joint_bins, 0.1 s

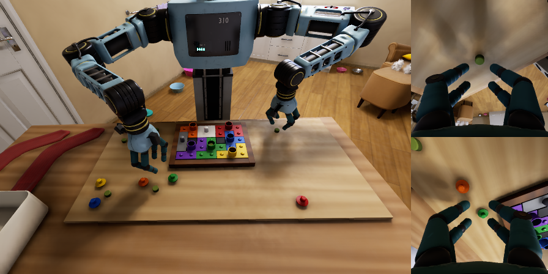R joints 76 46 -81 93 -98 85 70, 514 -196 90, 3 8 -100, -91 41 1, 31, tips 19 -24 132, 19 23 132, -19 23 131, -19 -23 131. L joints 91 70 -112 135 -99 88 -67, 291 261 57, -18 16 -97, -69 -73 0, 35, tips 19 25 131, 19 -26 132, -19 -25 131, -19 25 131. Torso joints 676. Base. Camera 881 -23 522, -74 -3 -67, 0 100 -4

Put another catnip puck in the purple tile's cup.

129 128 129 112 130 129 98 71 128 128 128 128 128 128 128 128 128 128 128 128 128 128 128 128 128 128 128 78 128 128 128 128 128 128 128 128 128 128 128 128 128 128 128 128
